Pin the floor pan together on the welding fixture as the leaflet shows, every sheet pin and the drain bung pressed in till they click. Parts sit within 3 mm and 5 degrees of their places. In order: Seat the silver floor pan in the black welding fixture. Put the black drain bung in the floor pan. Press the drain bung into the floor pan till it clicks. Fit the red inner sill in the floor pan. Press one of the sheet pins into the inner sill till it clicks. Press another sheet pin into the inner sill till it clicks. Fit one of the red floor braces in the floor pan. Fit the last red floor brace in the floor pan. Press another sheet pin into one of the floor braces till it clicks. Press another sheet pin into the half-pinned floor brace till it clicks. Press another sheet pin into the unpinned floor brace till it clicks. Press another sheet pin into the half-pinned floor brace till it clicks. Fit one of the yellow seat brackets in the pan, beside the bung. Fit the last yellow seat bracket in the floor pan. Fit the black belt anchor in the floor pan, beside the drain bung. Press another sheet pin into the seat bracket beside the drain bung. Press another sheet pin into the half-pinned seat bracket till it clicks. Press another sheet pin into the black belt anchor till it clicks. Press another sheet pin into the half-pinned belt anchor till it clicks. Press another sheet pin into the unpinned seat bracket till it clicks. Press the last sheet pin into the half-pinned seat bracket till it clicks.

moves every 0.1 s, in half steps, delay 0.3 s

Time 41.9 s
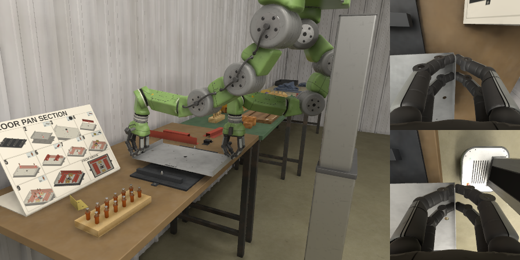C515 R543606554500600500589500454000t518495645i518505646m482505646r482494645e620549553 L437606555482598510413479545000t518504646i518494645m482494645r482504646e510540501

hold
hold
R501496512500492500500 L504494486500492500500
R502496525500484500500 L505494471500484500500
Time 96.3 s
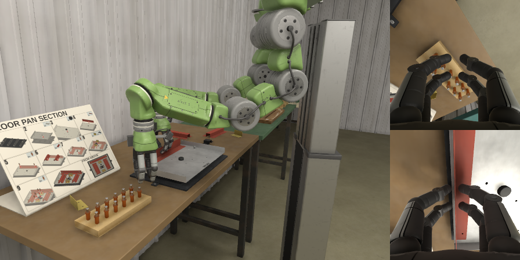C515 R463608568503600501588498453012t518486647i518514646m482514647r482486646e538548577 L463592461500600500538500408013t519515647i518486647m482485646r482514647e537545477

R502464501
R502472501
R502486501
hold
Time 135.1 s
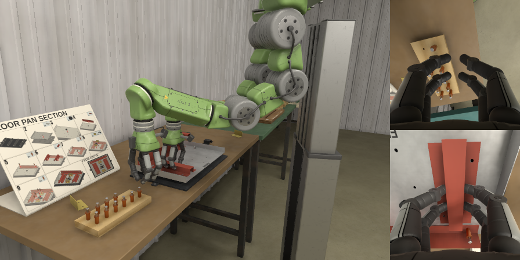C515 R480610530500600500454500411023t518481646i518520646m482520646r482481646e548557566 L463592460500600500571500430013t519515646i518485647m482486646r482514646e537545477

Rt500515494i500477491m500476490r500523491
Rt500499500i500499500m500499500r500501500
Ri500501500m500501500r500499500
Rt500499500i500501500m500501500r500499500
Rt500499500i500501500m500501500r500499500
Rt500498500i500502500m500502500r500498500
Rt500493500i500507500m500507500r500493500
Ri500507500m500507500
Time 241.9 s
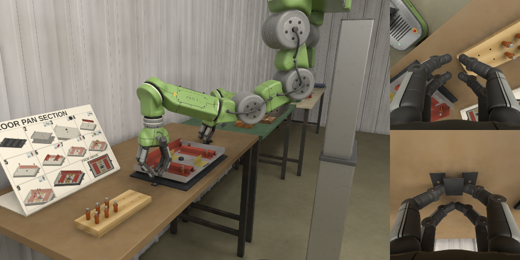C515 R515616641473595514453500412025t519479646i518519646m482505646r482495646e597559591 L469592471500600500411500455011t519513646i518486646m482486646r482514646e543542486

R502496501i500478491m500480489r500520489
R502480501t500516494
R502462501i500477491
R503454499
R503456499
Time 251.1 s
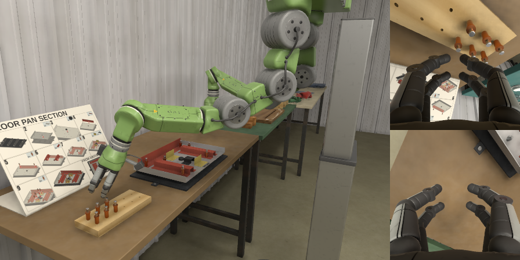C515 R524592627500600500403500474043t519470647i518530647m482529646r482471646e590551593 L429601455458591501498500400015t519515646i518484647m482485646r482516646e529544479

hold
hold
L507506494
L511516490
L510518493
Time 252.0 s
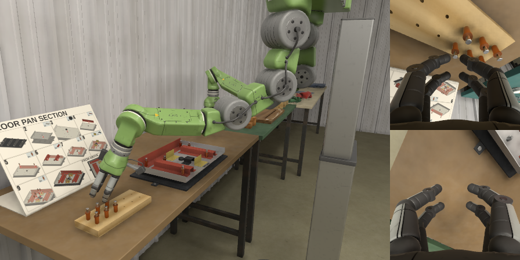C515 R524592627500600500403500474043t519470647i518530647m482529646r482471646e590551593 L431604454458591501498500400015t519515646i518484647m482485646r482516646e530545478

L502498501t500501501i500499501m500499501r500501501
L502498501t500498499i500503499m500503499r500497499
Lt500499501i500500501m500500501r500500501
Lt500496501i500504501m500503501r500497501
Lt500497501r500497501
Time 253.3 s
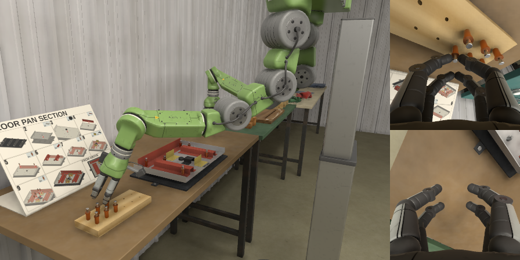C515 R524592627500600500403500474043t519470647i518530647m482529646r482471646e590551593 L431606454458591501498500400008t519512646i518488646m482493647r482507647e530545478

Lm500504498
Li500506498r500496498
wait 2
L502488501
L502478501
L502472501
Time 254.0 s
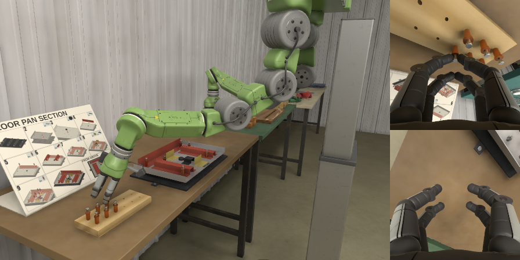C515 R524592627500600500403500474043t519470647i518530647m482529646r482471646e590551593 L431606454458591501498500400004t519510647i518490647m482493646r482506646e530545478

L504470500
L503452499
L504438506
L516440536500502500500
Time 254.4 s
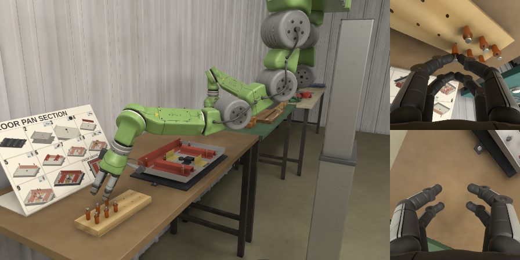C515 R524592627500600500403500474043t519470647i518530647m482529646r482471646e590551593 L431603454458591501498500400004t519510647i518490647m482493646r482506646e530545478

L531452567500504500500
L538470588500506500500
L542488599500506500500
L544500604501506498500t500495498i500507498m500505498r500495498
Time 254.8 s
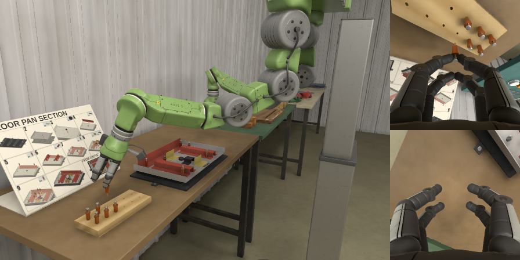C515 R524592627500600500403500474043t519470647i518530647m482529646r482471646e590551593 L432592457458591501498500400004t519510647i518490647m482493646r482506646e532543480

L544502604501506498500m500506498r500494498
L545500602503506499500
L545500602503508499500t500494498i500508497
L545500602500508500500
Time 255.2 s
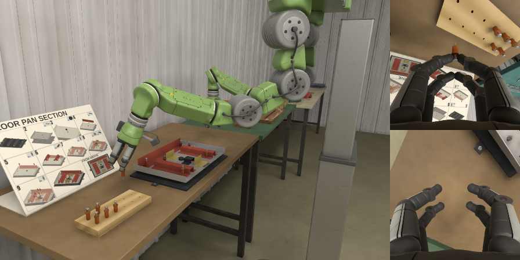C515 R524592628500600500403500474043t519470647i518530647m482529646r482471646e590551593 L440588477458591502494499400004t519510647i518490647m482493646r482506646e542545488

L544500604500506500500
L545500602503506499500
L545500602503508499500
L543500602500508500500
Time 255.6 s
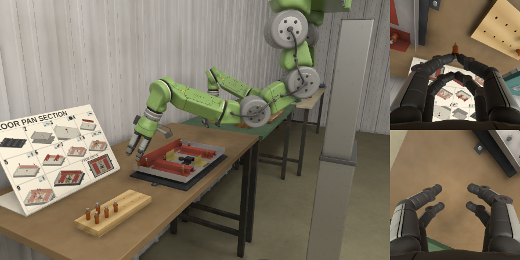C515 R524592627500600500403500474043t519470647i518530647m482529646r482471646e590551593 L450588503458591504489499401004t519510647i518490647m482494646r482506646e553547494

L543500602500506500500
L543500602503506499500t500495498i500507497r500495498
L543500602503508499500r500494498
L543500602503508499500i500508497r500494497
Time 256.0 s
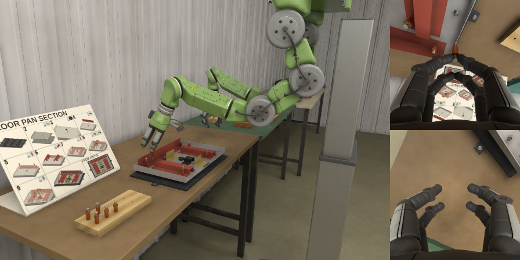C515 R524592628500600500403500474043t519470647i518530647m482529646r482471646e590551593 L458588522458591506485499401004t519510647i518490647m482494646r482506646e557547496

L543502597501506498500m500506497
L535520580500506500500
L528540559
L516550532503502499500
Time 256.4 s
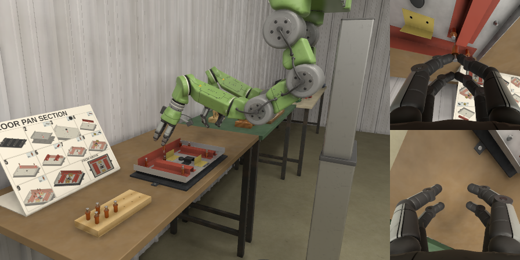C515 R524592628500600500403500474043t519470647i518530647m482529646r482471646e590551593 L467588545458591508480500402004t519510647i518490647m482494646r482506646e557546499

L507548510503502499500
L503530499
hold
Lt500496498i500506498m500505499r500496499
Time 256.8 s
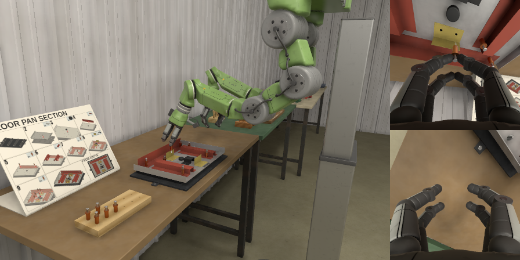C515 R524592628500600500403500474043t519470647i518530647m482529646r482471646e590551593 L473597559459591509478499403004t519510647i518490647m482494646r482506646e557548503

hold
Lm500505498
Lr500495498
hold
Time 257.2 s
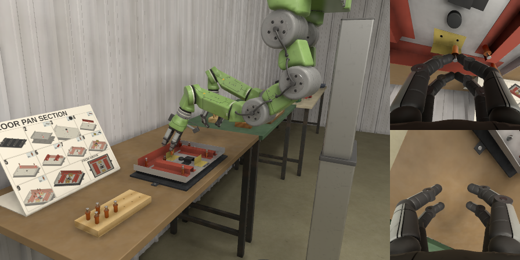C515 R524592628500600500403500474043t519470647i518530647m482529646r482471646e590551593 L473600558459591510477500403004t519510647i518490647m482494646r482506646e557548502

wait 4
L503502495
L504506491503498499500
L503506493
L499504497
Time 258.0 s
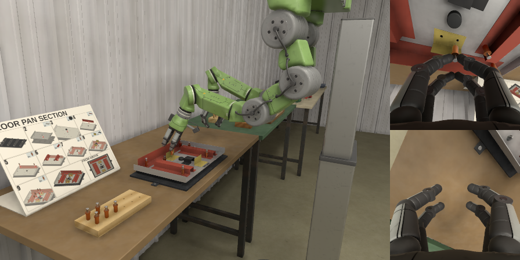C515 R524592628500600500403500474043t519470647i518530647m482529646r482471646e590551593 L473600558459591510477500403004t519510647i518490647m482494646r482506647e557548502

L498504499
L498504499
L500506500
L501506498
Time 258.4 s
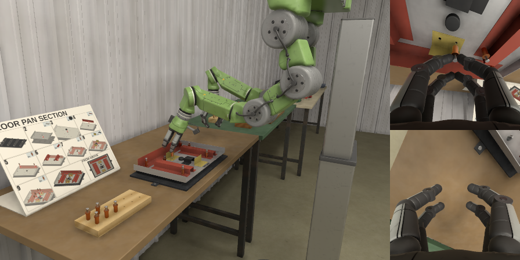C515 R524592628500600500403500474043t519470647i518530647m482529646r482471646e590551593 L473601557459591510478501402004t519510647i518490647m482494646r482506647e558549502

L503504499
hold
hold
hold
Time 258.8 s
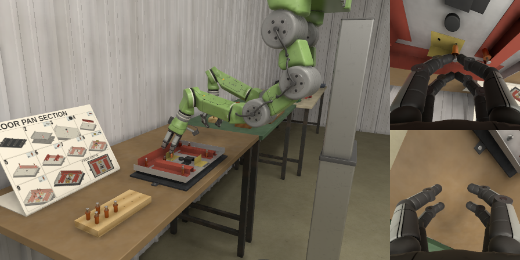C515 R524592628500600500403500474043t519470647i518530647m482529646r482471646e590551593 L472603557459591510478501402004t519510647i518490647m482494646r482506647e557549502

hold
L501504498t500495498i500508496m500506497r500493497
L501508498t500493497i500511495m500509496r500490496
L503512497t500492497i500512495m500510496
L503512497r500490495
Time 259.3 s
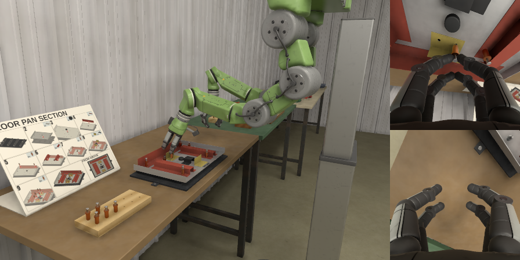C515 R524592628500600500403500474043t519470647i518530647m482529646r482471646e590551593 L472603557459591510478501402004t519510647i518490647m482494646r482506647e557549502

L504518495t500490496i500513494m500512494r500488494
L504522495t500489495i500516493m500514493r500486493
Lt500488494i500518492m500517491r500484491
Lt500486493i500520491m500519490r500482490
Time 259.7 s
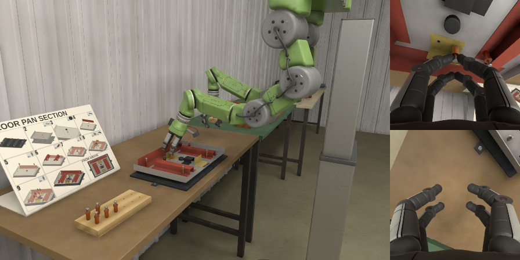C515 R525592628500600500403500474043t519470647i518530647m482529646r482471646e590551593 L472604558459591511478502402003t519509647i518491646m482494646r482505646e557549502

Lt500485493i500521490m500521489r500480489
Lt500484492i500523489m500521488r500479488
L503518495
L502510496m500521488
L501502498
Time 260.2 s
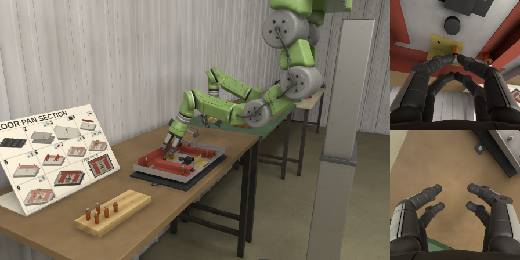C515 R525592628500600500403500474043t519470647i518530647m482529646r482471646e590551593 L473604557459591511478502402002t518509646i518491646m482495646r482505646e557549502

L500496500
L501492498
L501492498
hold
hold
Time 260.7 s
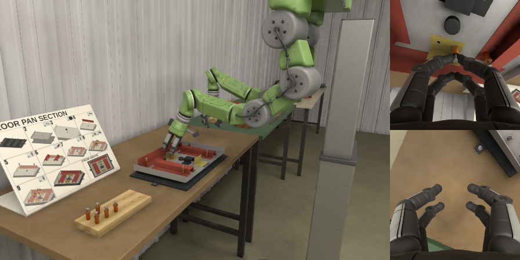C515 R524592628500600500403500474043t519470647i518530647m482529646r482471646e590551593 L473604557460591510478501402002t518509646i518491646m482495646r482505646e557549502

L500496500t500492497i500512495m500511495r500489495
L500498500t500499500i500501500m500501500r500499500
Lt500501500i500499500m500499500r500501500
Lt500501500i500498500m500499500r500501500
Lt500502499i500498499m500498499r500502499
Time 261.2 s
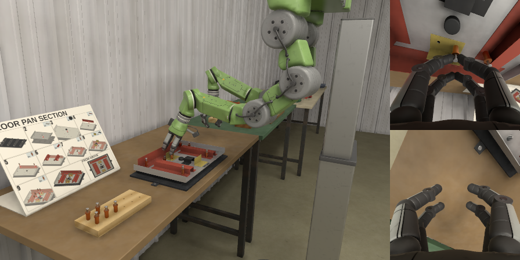C515 R525592628500600500403500474043t519470647i518530647m482529646r482471646e590551593 L473604557459591510478501402002t519510647i518491646m482494646r482505646e557549502

Lt500502499i500498499m500498499r500502499
Lt500503499i500497499m500497499r500503499
Li500498500m500497500r500503500
L504500495t500500501i500498501m500495501r500505501
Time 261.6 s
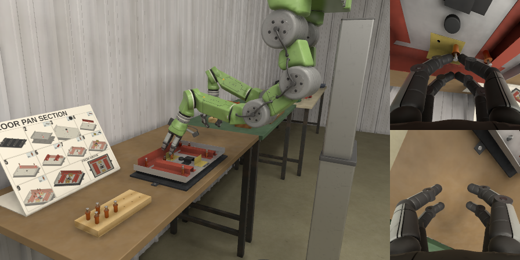C515 R524592628500600500403500474043t519470647i518530647m482529646r482471646e590551593 L472604558459591510478501402007t519512647i518489647m482492646r482507646e557549502

L504500495t500500501
hold
Lr500502500
Lm500499500
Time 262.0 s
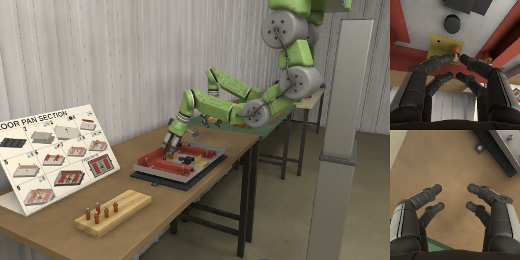C515 R524592628500600500403500474043t519470647i518530647m482529646r482471646e590551593 L472604557459591510478501402012t519515646i518486646m482489646r482511646e558549502

Lr500501500
L502484496
L500456491
L491446467t500501500i500499500m500499501r500501501
L479458431500496500500
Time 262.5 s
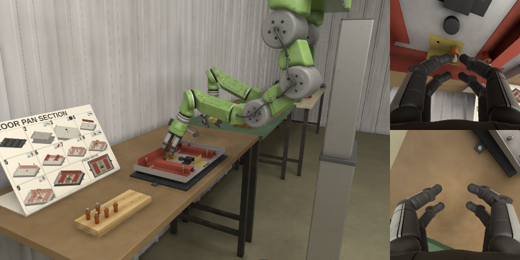C515 R524592628500600500403500474043t519470647i518530647m482529646r482471646e590551593 L473603557459591510478501402013t519514647i518486647m482486646r482514646e558549501

L471476405500494500500m500499500r500501500
L467490394497494501500
L466498392497494501500
L466500394500492500500
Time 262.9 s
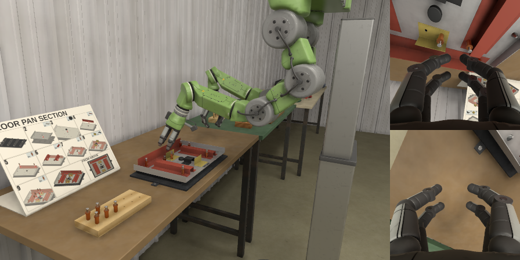C515 R525592628500600500403500474043t519470647i518530647m482529646r482471646e590551593 L470595547459591510480502402014t519515647i518485647m482485647r482515647e559547499

L467500394500492500500
L467498394497494501500
L468498393497494501500e485506491
L468500393497492501500e480506491
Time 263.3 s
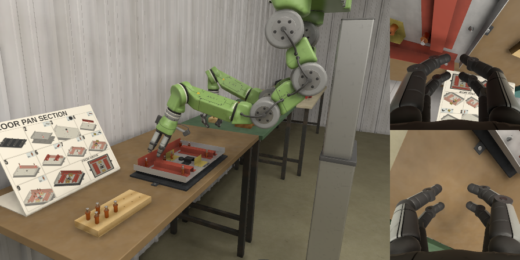C515 R524592628500600500403500474043t519470647i518530647m482529646r482471646e590551593 L462594524459591508484502401014t519515647i518485647m482485647r482515646e561548495

L468500393497492501500e474502490
L466498394497492501500e466500487
Re501494498 L466498394
L468498393499494502500
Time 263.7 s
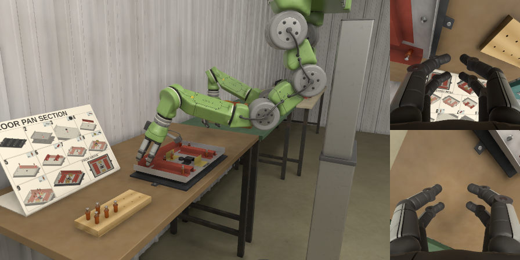C515 R524592628500600500403500474043t519470647i518530647m482529646r482471646e590551593 L455594500458591506489501401014t519515647i518485647m482485647r482515646e558549493

L468498393499492502500
L468498393498492499500
L467498394498492499500
L466500394497492501500
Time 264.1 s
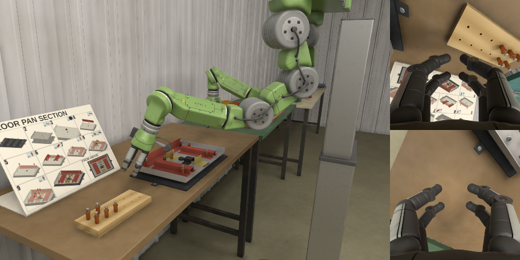C515 R524592627500600500403500474043t519470647i518530647m482529646r482471646e590550593 L447594474458591504494501400014t519515647i518485647m482485647r482515646e548547487

L472514412
L483536446499496502500
L494540475
hold
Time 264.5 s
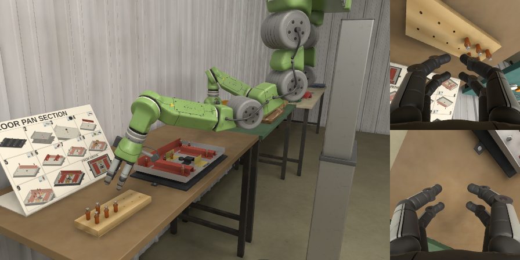C515 R524592627500600500403500474043t519470647i518530647m482529646r482471646e590550593 L440595454458591501498501400014t519515647i518485647m482485647r482515646e540545481

hold
hold
hold
L502500501
